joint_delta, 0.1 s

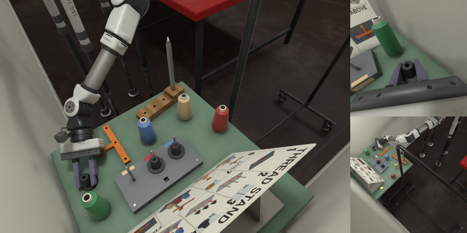R joints 17 87 126 74 -15 -44 68, 767 -548 802, 69 -53 -49, -61 -80 0, 30. Torso joints 673. Base. Camera 1135 -504 1379, -46 41 -79, 72 69 -7

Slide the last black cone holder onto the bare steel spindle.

R494514497514488497507470 B500500500
